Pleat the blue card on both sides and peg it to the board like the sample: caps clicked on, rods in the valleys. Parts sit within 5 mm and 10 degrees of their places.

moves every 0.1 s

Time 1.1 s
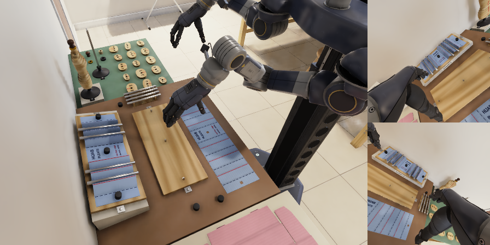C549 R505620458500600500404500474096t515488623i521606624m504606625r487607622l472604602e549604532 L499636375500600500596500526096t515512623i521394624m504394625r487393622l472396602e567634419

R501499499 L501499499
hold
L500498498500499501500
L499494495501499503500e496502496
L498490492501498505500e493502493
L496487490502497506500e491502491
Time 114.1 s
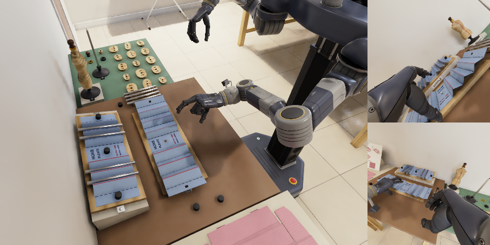C549 R519634490514588454408495462032t515524625i521571626m504570625r487570621l473572610e589625570 L505673410441577475578562505096t515512623i524395624m506394625r490459567l479461560e575625352

Rt500472500i502529500m502525502r502471472l504477487
Rt500470497i502528497m502530499r502474457l507466466
Rt500479497m502524498r502487457l505476456
Ri501508498r501498474l501492469
Rt500496499l500501484
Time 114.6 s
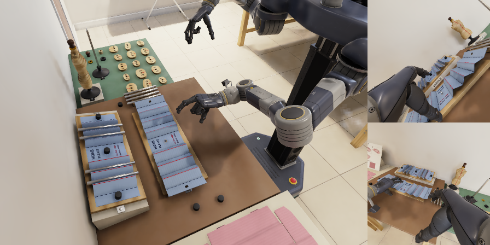C549 R519634490514588454408495462096t515489623i523605624m506605626r490540570l479538566e589625570 L505673410441577475578562505096t515512623i524395624m506394625r490460566l479461560e575625352

Rr500501497
Rr500500498l500500496
Rt500509501i500496501m500496499r500500499l500500498 L502499497501500500500t500491501i500507501m500504500
R501502500501500501500t500516501i500488501m500488499e497504499 L502499484502499497500t500483501i500515501m500512500e509491489
R501506499503500501500t500515501i500487501m500488500e495508499 L501499469504498493500t500484501i500514500m500512500e518486478
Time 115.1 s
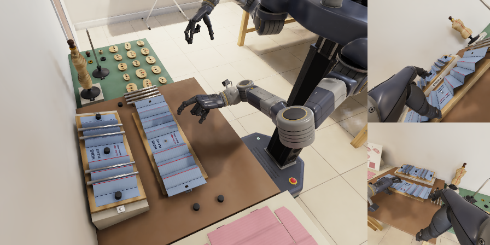C549 R519634490513588455408494462089t515497624i523600626m506601625r490540566l479539560e589626570 L506673407443578475580560506087t515503624i524403626m506399625r490460566l479461560e576623349

R500509498504500502500t500512500i500489500m500487500e493510498 L501498458505497491500t500487500i500511500m500512500e526485471
R499510499504500503500t500514500i500489500m500487501e495511498 L502498453505496490500t500486500i500512500m500512500e531483472
R499512499504500503500t500514500i500489500m500488500e495514497 L502498452506496490500t500487500i500513500m500512500e533481476
R499514499505501503500t500507500i500489500m500488500e492518496 L501498453506496490500t500494500i500511500m500512500e532481478
R498515499505501503500t500503500i500490500m500495500e491520495 L501498453506496490500t500497500i500505500m500511500e529480482
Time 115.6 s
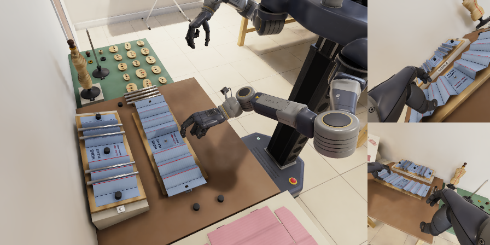C549 R518641490509592462408493462049t515516624i523581626m506581625r490540566l479539560e586634568 L506673382460590481589543518047t515483624i524423625m506418625r490460566l479461560e593614335

R498515499505500503500t500502500i500495500m500495500e491520494 L501499452506496489500t500498500i500503500m500505500e527479486
R498514500505500502500i500496500m500496500e491520493 L501498451506496489500i500501500m500504500e524478491
R499514499505501503500t500503500m500497500e491521492 L501498452506496490500t501494499i500504499m500503499r500500499l500500499e519478494
R499515499505501503500t501512498i500492499m500494499r500501498l500500498e492521491 L502499452505496490500t500499500i500501500m500501500r500500499e515479498
R498515500505500503500t500503500i500498500m500498500r500500499l501500500e492521490 L501499452505496490500i500499500r499500500e512491496
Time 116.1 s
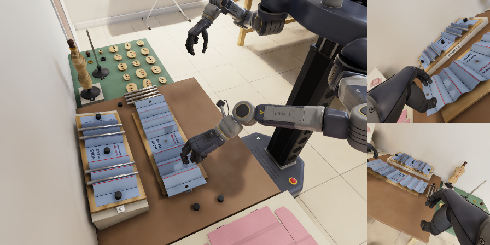C549 R516650490504595470408492462037t515521624i523573625m506574625r490540566l479539559e582646564 L507673356481597489593522528037t515479624i524427625m506426625r490460566l479461559e606602330

R498514500505500503500t500498500i500502500m500501500r500500501e493521489 L501502453506496489500r500500501e510504495
R499513499505500503500i500504500r500500501l500500501e494520489 L502508454507496489500i500499500e504509496
R499511499505500502500e497514493 L501517458506497489500e497514499
R499509499504501502500e500506497 L501525463505497489500e491520501
R500507500 L501525471505497491500e489521501
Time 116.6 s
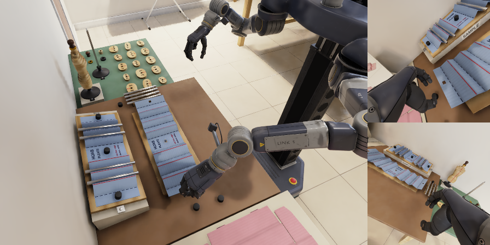C549 R514657490499598479408491462040t515520624i524574625m506575625r490540566l478539560e580655560 L508680331502600500593498536040t515481624i524426625m506426625r490460566l478461559e607607329

R500505500501500501500 L501521479504497494500
R500502501501500501500 L501511489501499497500
hold
hold
hold
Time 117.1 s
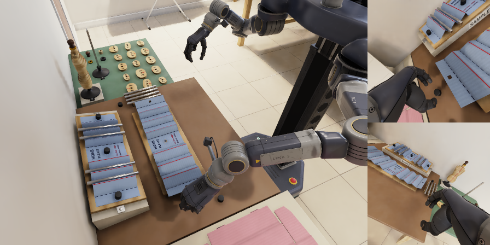C549 R514659490498598480408491462040t515519624i524574625m506575625r490540566l478539560e581655560 L508686326508600503592491538040t515481624i524426625m506426625r490460566l478461559e604612329

hold
L501500500
hold
hold
R501500501
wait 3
L502513500t500495500i500505500m500505500
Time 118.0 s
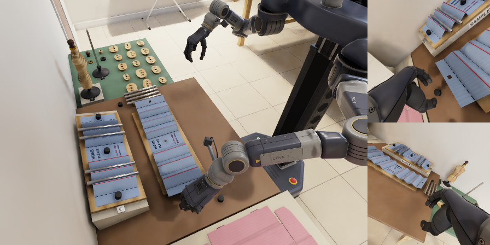C549 R514659490498598480408491462040t515519624i524574625m506575625r490540566l478539560e581656560 L508687326508600503592492538040t515481624i524426625m506426625r490460566l478461559e604612329

L503525501
L502524501i500505500m500505500
L501515500500499500500t500496500i500505500m500505500e494506502
L501507501t500496500i500505500m500505500
L501501501500500500500t500496500i500505500m500505500
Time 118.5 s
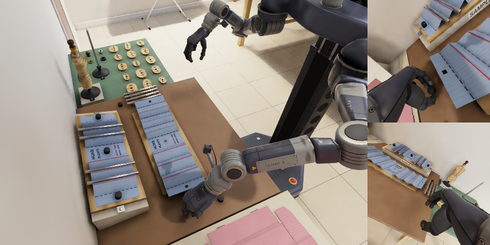C549 R514659490498598480408491462040t515519624i524574625m506575625r490540566l478539560e581655560 L508696326508600503592491539024t515473624i524434625m506434625r490460566l478461559e603617329

Lt500496500i500505500m500505500
Lt500496500i500505500m500505500
Lt500496500i500505500m500505500
Lt500501500i500505500m500505500
Lt500495499i500502499m500502499r500500499
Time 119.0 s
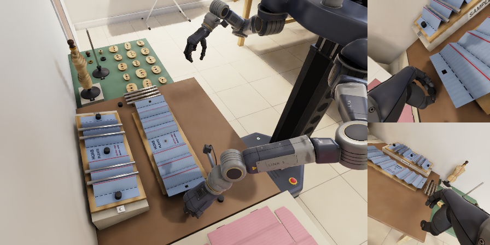C549 R514659490498598480408491462040t515519624i524574625m506575625r490540566l478539560e581655560 L508696326508600503592491538017t515472625i524441626m506440626r490460566l478461559e603617329

L501497500t501488496i499503498m500503497r500500497l500499498
L500484502t502480494i499505498m500505497l501500497
L498469505i498507498m500507497r500500497l501499497
L495461514500502500500t501485496m500508497r500500497l501499498e497478503
L491459524500503500500i498509497m500509496r500500497l501499498
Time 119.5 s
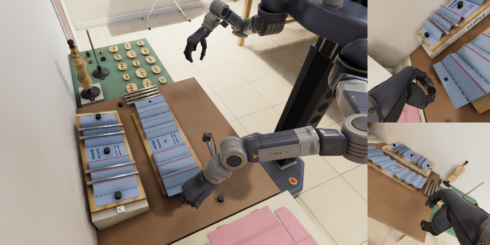C549 R514659490498598480408491462040t515519624i524574625m506575625r490540566l478539560e581655560 L507682330508600503593491537014t515468624i523439626m506439625r490460562l479460556e603611330

L487464532500503500500r500500497l500500498
L484472538500503500500t501485495r500500497l500500498
L483484543500503500500e477490514
L482493546500503500500r500499497l500499498e473493517
L481498547500503500500e473498518
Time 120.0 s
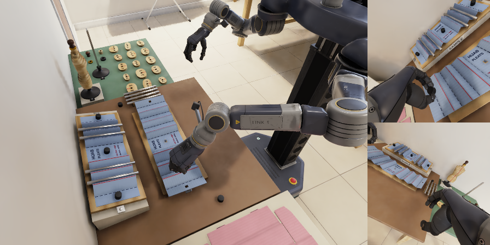C549 R514659490499598480408491462040t515519624i524574625m506575625r490540566l478539560e581655560 L497672353509600502595491531014t515469624i523440625m506439625r490459558l479459552e593603336

L481499547500503500500e472500520
L481500547501503500500r499499499l500499499e472501522
L481500547501503501500e472503524
L481503547500503501500e471506527
L482507545500502500500r500498499e472508529
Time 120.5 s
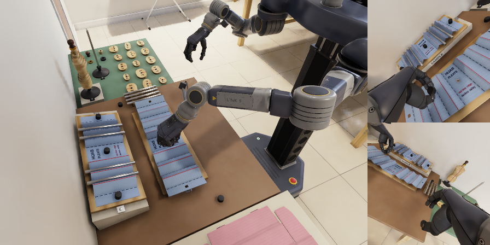C549 R514659490498598480408491462040t515519624i524574625m506575625r490540566l478539560e581655559 L486673380509600502596491526014t515469624i524440625m506439625r490458557l478458551e578604349

L484518541500502500500e475513528
L486528535500503501500
L489530527500503501500
L493525518500502500500
L498514509
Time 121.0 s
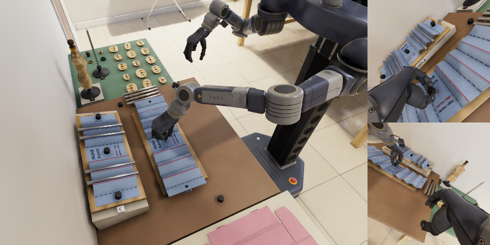C549 R514659490499598480408491462040t515519624i524574625m506575625r490540566l478539560e581655559 L479687395509600502597490522014t515469624i524440625m506439625r490457556l478458551e568614362

hold
L501499500
hold
hold
hold
L502502500
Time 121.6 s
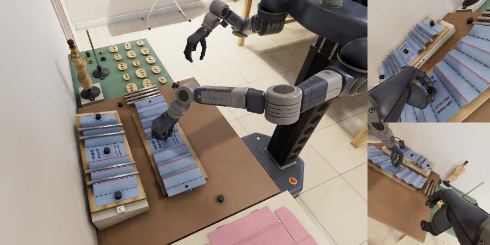C549 R514659490499598480408491462040t515519624i524574625m506575625r490540566l478539560e581655559 L479688396509600502597491522014t515469624i524440625m506439625r490457556l478458551e567614363

L502506499
L502507499
L501507499
L501507500
L502506500
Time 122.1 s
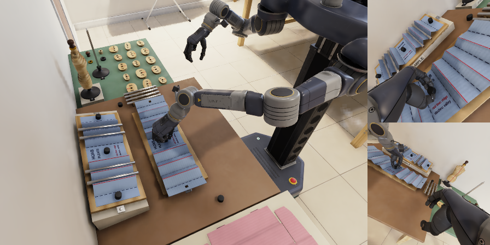C549 R514659490499598480408491462040t515519624i524574625m506575625r490540566l478539560e581655559 L479692396509600502597491522014t515469624i524440625m506439625r490457556l478458551e567617363

L502503499
hold
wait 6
Lt501492498i499504499m500504499
Lt499500500i500501500m500501500
Lt500502500i500499500m500499500
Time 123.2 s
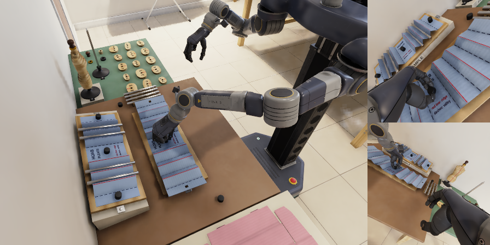C549 R514659490499598480408491462040t515519624i524574625m506575625r490540566l478539560e581655559 L479692395509600502597491522015t515469624i524439626m507439626r490457556l478458551e567617363

Lt500503500i500497500m500497500
Lt500503500i500496500m500496500
Lm500497500
Lt500501500i500497500m500497500r500501502l500501501
Lr500500504l500500503
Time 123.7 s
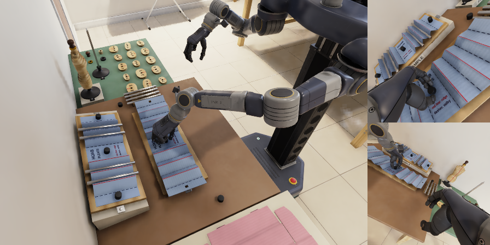C549 R514659490499598480408491462040t515519624i524574625m506575625r490540566l478539560e581655559 L479692395509600502597491522023t515473624i524434626m507434626r490457556l478458551e567617363

Lr500501505l500501504
L501497499r500503505e499496502
L502493499r500503504l501503504
L502489500r500502503l501502503
L502488500500500501500r500500502l501501503
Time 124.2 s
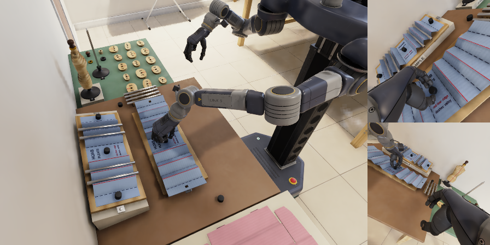C549 R514659490499598480408491462040t515519624i524574625m506575625r490540566l478539560e581655559 L479690395509600502597491522024t515473624i524433626m507433626r490460564l479461557e567615362

L502490500499500503500r500500502
L503494500499500503500l500500502
L502498499500500502500r500499501l500500501
hold
hold
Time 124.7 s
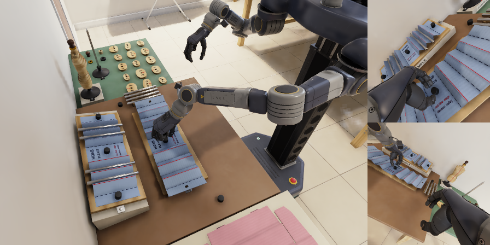C549 R514659490499598480408491462040t515519624i524574625m506575625r490540566l478539560e581655559 L479687395505600501597495522024t515473624i524433626m507433626r490460566l479461559e568613361

hold
Lt500492500i500506500m500506500
Lt500490500
Lt500496500i500506500m500506500
Lt500496500i500506500m500506500
Lt501493498i499505498m499505498
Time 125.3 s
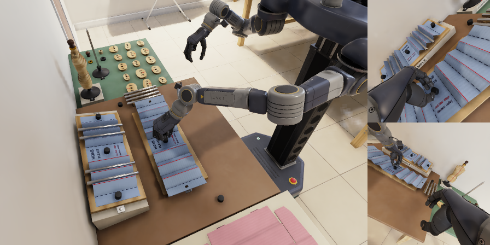C549 R514659490499598480408491462040t515519624i524574625m506575625r490540566l478539560e581655559 L479687395505600501597495522010t515466624i524440626m507440626r490459566l479461559e568613361

Lt500498500i500503499m500503499
Lt501494498i499505499m500504498l500500499
Lt501487495i499508498m500507497r500500497l501500498
Lt500499500i500499500m500500501r500501500l501500500
L502501500t499506502i501496501m500497502r500500501l500500501
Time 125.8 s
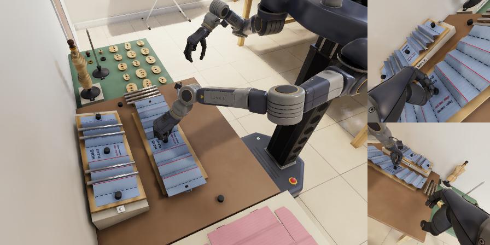C549 R514659490499598480408491462040t515519624i524574625m506575625r490540566l478539560e581655559 L479687395505600501597495522000t516457622i523447624m506447623r490460564l479461558e568613361

L501503500m500496502r500500502
L501505499
L501506499
L502507500
L503509500
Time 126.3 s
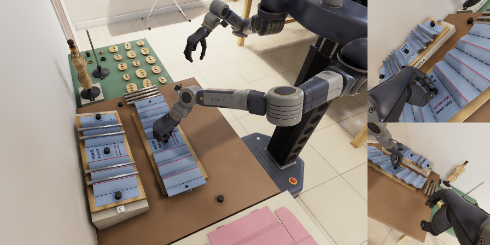C549 R514659490498598480408491462040t515519624i524574625m506575625r490540566l478539560e581655559 L479689395505600501597495522004t515463624i524444625m506444625r490460566l479461560e568615361

L503513500
L503516499
L504517500i500499501m500497502
L504517500i500498501m500496503
Lm501495504
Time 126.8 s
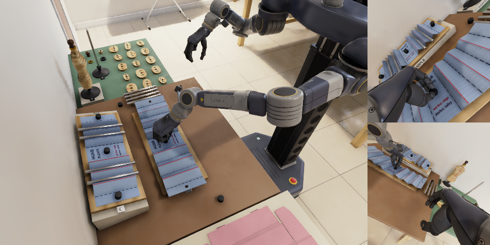C549 R515659490498598480408491462040t515519624i524574625m506575625r490540566l478539560e581655559 L479691395503600501597496522003t514464624i523445625m506446623r490460566l479461560e568616362

L505514500
L505508500t501497500i500499500m500496503e499500501
L505503500t501493498i500502499m500499501r500500498l500499498e499496501
L504497500t501491497i499504498m500501500r500500497l501500497
L504494500t501493498i499505499m500501500r500500497l501499497
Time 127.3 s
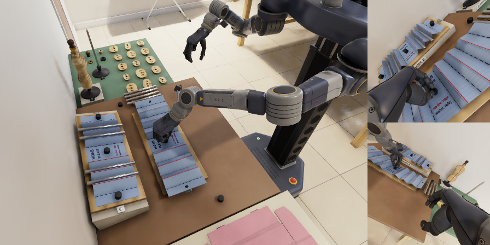C549 R514659490499598480408491462040t515519624i524574625m506575625r490540566l478539560e581656559 L479690395505600501597495522000t515459623i524443625m506445624r490460564l479461558e568614362

Lt500497499i499505499r500500497l501499497
Lt499507502i501498501m500497502r500500502l500500502
Lr500500502l500501503
hold
Lt500502501r500500502l500500502
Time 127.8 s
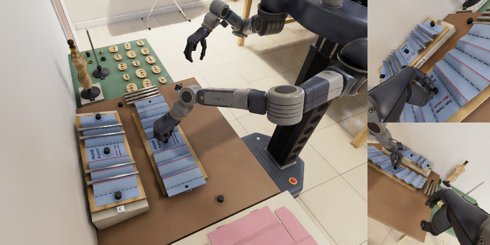C549 R514659490499598480408491462040t515519624i524574625m506575625r490540566l478539560e581655560 L480689395505600501597495522004t515463624i524444625m506443625r490460565l479461559e568614361

Ll500500501
hold
hold
L500497500500500499500t500508500i500491500m500492500
L500496500t500511500i500489500m500489500
L500497501501500499500
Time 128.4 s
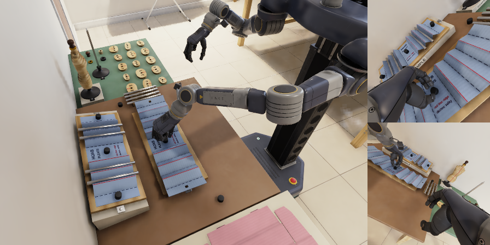C549 R514659490499598480408491462040t515519624i524574625m506575625r490540566l478539560e581655560 L479688396507600501597493522021t515471624i524435625m506435625r490460566l479461560e568613362

L501498500
hold
L501500499
L501503499
L501507500
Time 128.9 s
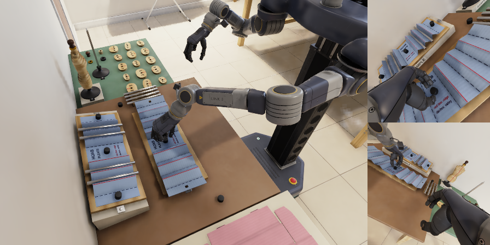C549 R514659490499598480408491462040t515519624i524574625m506575625r490540566l478539560e581655560 L479689396507600502597493522027t515474624i524433625m506432625r490460566l479461560e568614362

L501510500
L501510500
L502506500
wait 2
L501499499
hold
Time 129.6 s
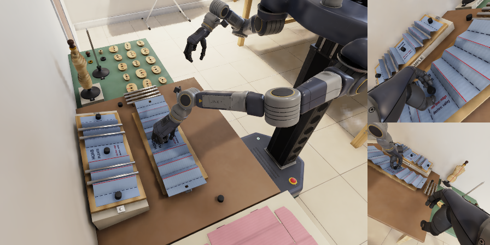C549 R514659490499598480408491462040t515519624i524574625m506575625r490540566l478539560e581655559 L479693396507600502597493522027t515474624i524433625m506432625r490460566l479461560e567616362

hold
hold
Lt500494500i500505500m500505500
hold
Li500506500m500505500
Lt500495500i499506500m500505500
